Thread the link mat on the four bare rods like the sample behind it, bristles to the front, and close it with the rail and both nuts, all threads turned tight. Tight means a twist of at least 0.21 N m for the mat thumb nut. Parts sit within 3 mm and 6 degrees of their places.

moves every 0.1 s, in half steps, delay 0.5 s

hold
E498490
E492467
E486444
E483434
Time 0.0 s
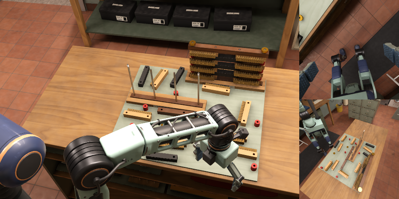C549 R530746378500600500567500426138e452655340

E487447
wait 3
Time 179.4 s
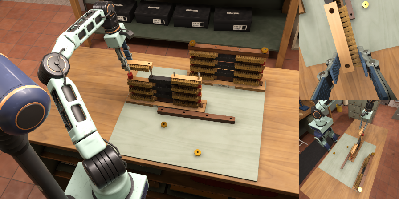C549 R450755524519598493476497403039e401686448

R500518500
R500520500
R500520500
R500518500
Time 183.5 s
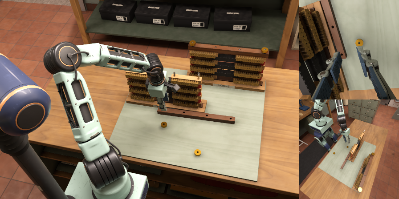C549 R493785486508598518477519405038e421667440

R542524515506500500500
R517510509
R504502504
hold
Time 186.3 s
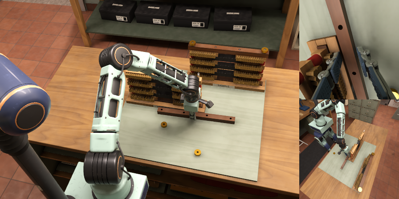C549 R520816493506597525477526406029e451689459

R496476499
R484452498
R463428494
R442418489
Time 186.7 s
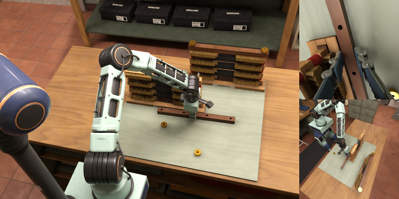C549 R520816493506597525477526406026e451689459

R431414486e429436452
R429412491
R428410498
R432410510
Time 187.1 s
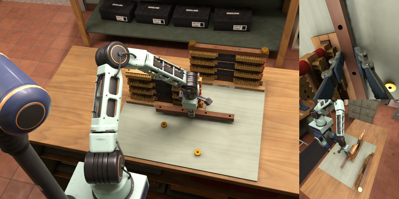C549 R515804492506596526477526406026e446682455

R439412526e441468454
R447410543e447482465
R455412555e459492478
R462414562e470498487
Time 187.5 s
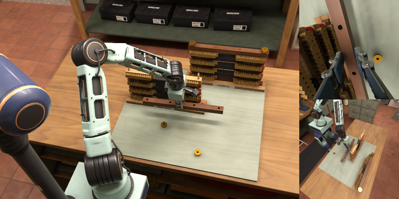C549 R501787491507596526477527406026e431667443

R465418562500498500500e480502494
R472434552
R483454537
R490474521
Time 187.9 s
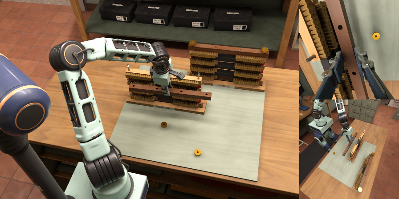C549 R489768499506597525477526406026e420662435

hold
hold
hold
hold
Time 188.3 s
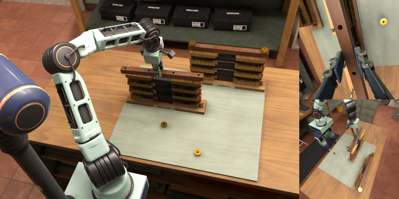C549 R484753510506597525478525406026e416663435

R505500517500504500500
R509500533503506500500
R509502535
R508502528500502500500
R504506516
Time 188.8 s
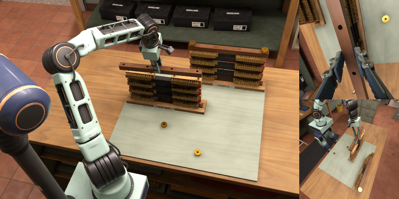C549 R483752511506597525478526406026e416663434

R501514504
R501518499503500500500
R501518499
R500518500
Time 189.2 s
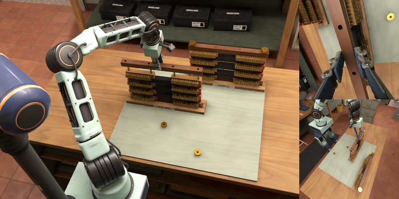C549 R485752518506597525475526407026e418667440

R500518500
R499510499
hold
hold
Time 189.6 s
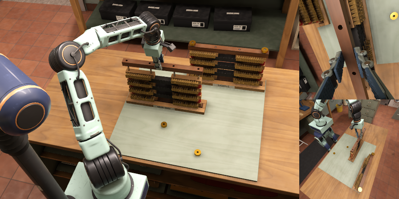C549 R485756519506596526475527407026e419668441

hold
R501512501e494510508
R500524500e494514511
R500526500e497510508
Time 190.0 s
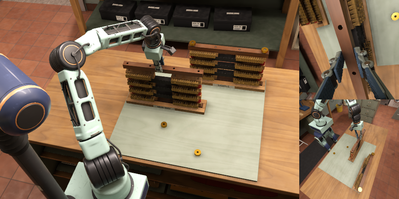C549 R485759519507596526475527407026e418668441

R500518500499500499513e500506506
R500510500
R500502500500500500500
R500500500
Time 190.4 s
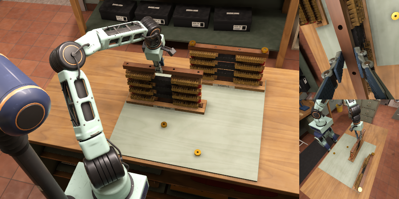C549 R485762519506596526475527407026e418670442

hold
hold
R499484493
R499470482500496500500
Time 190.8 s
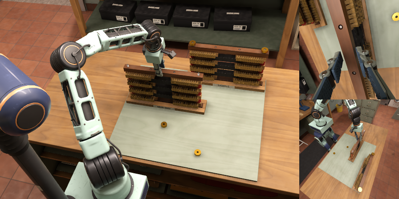C549 R485764519507596526475527407039e418671443

R498470446496472501500
R500480414493446501504
R498492404492432500500e533450448
R497504408490428498500
R497522419489426497500
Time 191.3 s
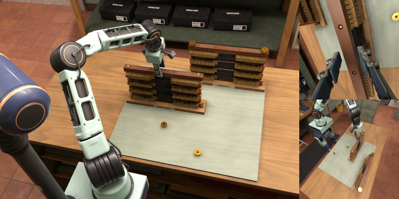C549 R485762518507596526476527407039e418668441

R498534429489424497500
R498550446489424494500
R499564462490424493500e518512524
R499572479490424493500e512524538
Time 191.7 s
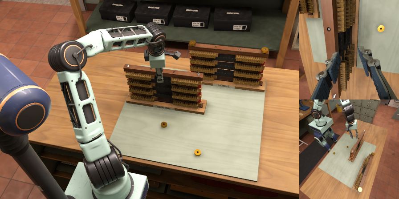C549 R485758500497598522515522404043e425657430

R500576489493426493500e514528543
R503578497496426490500
R501584499499424490500
R500588500499428490500
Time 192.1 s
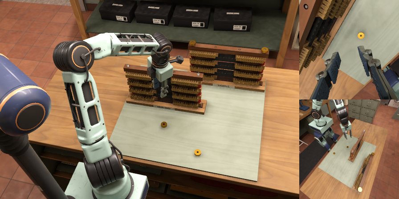C549 R484769486491599510571513431043e431656429

R500590500500432492500
R500572500502448493500
R501548499501468496500
R500524500500486497500
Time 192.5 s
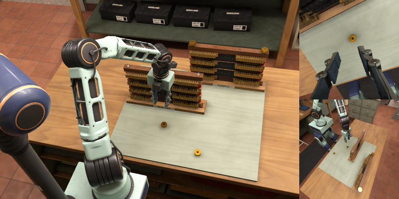C549 R484784484494600502596506473043e434662438

R500508500501496499500
hold
hold
R500518500e497514511
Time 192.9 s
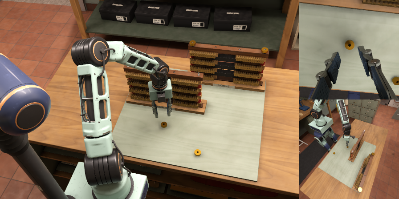C549 R484801484499600499599501517043e438668445

R499542499
R499560499
R500564500
R500548500
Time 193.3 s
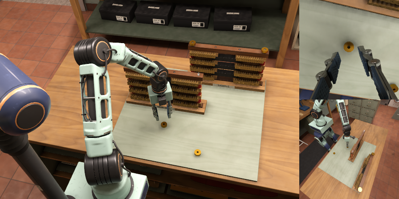C549 R484803484500600500598500521043e438668445

R500528500
R500512500
hold
hold
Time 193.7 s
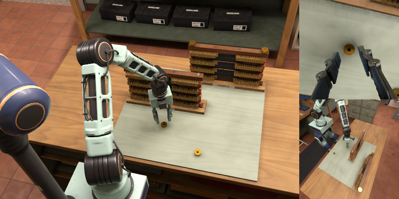C549 R484815484500600500598500520043e441675451

hold
R500500500500500500460
R500500500500500500460
R500500500500500500460
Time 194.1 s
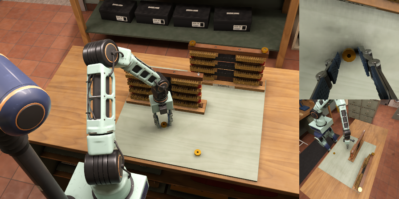C549 R484819484500600500598500520043e442677452

hold
hold
hold
R500492500
R500476500
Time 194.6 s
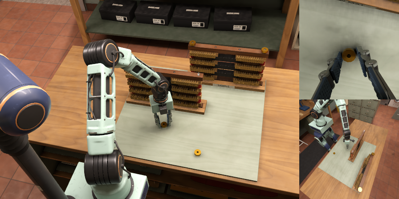C549 R484819484500600500598500520027e442677452

R506450503500490500500
R513422510500472500500
R525404517499452501500e499456462
R535398525499438501500e509462463
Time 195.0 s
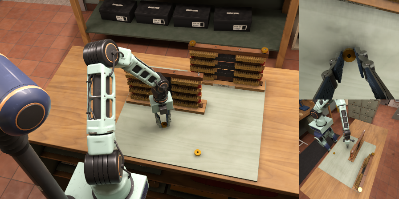C549 R484819484500600500598500520027e442677452

R541406527500432500500
R541412527500430500500
R541414527500428500500
R541416527500428500500
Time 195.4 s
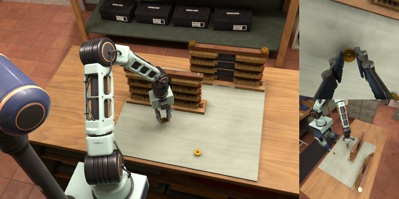C549 R487803486500600500592500540027e441668445

R539422526500430500500
R538422527500430500500
R542416529500428500500e526498492
R548416532500428500500e528504500
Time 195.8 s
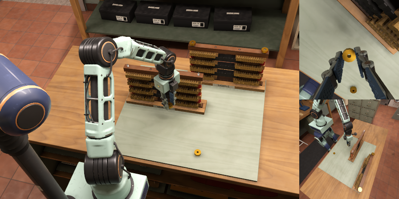C549 R494785491500600500564500576027e447662438

R557434539500434500500e541518513
R570454549500438500500e555538528
R566480548501452501500e553546532
R548502535503470500500
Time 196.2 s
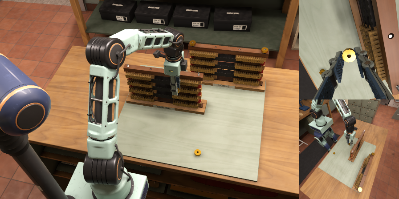C549 R503767497500600500516500599027e453660434

R527508519501484499500
hold
hold
hold
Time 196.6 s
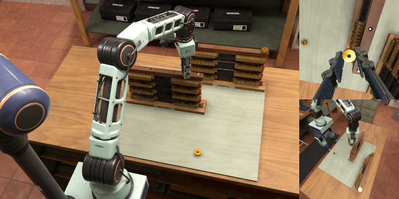C549 R517754506500600499468501595027e464668440

R500500500
R506500500
R517500497
R524502496
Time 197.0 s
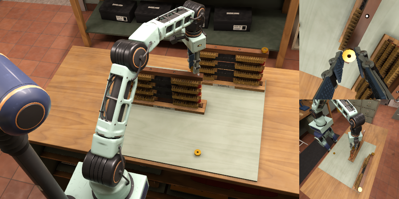C549 R522755509500600500458500591027e467670442

R523504497
R516506499
R506508500
R500506500
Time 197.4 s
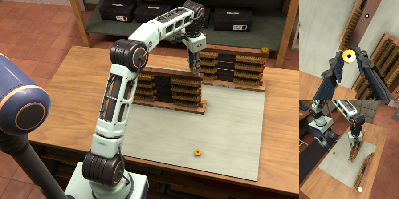C549 R523755509500600500458500591027e468671442

hold
R500500500
hold
hold
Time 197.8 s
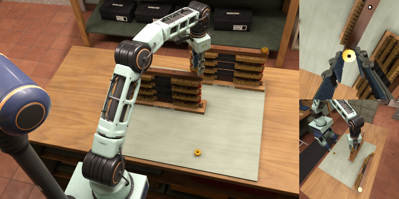C549 R527756508500600500458500591027e470673442

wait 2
R500504500
R500508500
R500510500
R500510500
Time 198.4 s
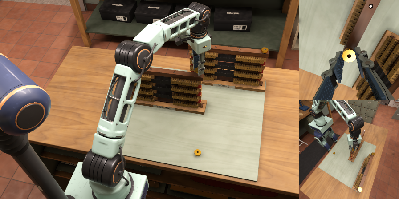C549 R527756508500600500458500591027e470673442

R500510500
R500510500
R500508500
R500508500
R500500500
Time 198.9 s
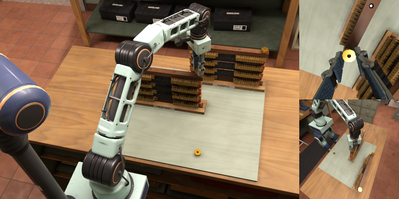C549 R527758508500600500458500591027e470673443

hold
hold
hold
hold
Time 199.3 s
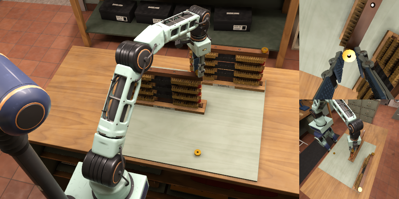C549 R527760508500600500458500591027e470673443

hold
R500500500499504501500
R500500500499528501500
R499500499500558500500
R499500499500586500500
R500500500499606501500
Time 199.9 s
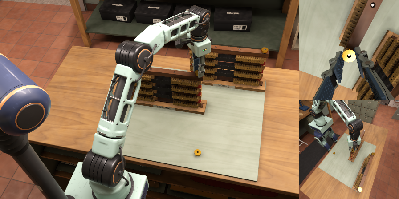C549 R527760508500600500458500591027e470673443

R499500501497614500500
R499500499499614499500e477510517
R499500499499616499500
R500500500497616500500
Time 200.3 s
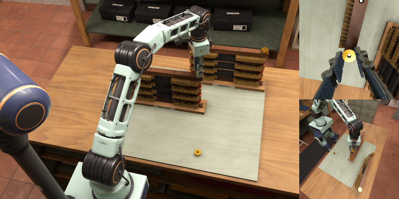C549 R527760508499600500508500600027e469674444

R499500501497616500500
R499500499497616500500e480512517
R499500499497616500500
R497498500497616500500
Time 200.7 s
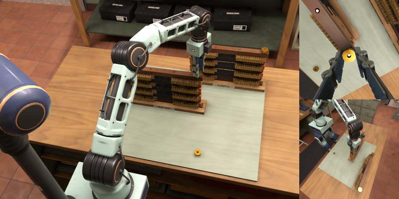C549 R527760508499600500574500567027e465676447

R497498500499616499500
R497498500499618499500e481516515
R497498500499614499500
R497498500497614500500
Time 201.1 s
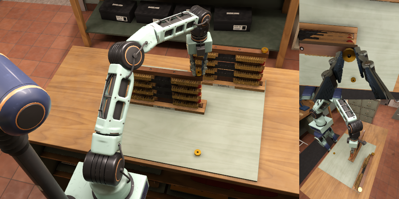C549 R527760508499600500599501487027e461678450

R497498500497616500500
R497498500497614500500e483520514
R497498500497616500500
R497498500496616499500
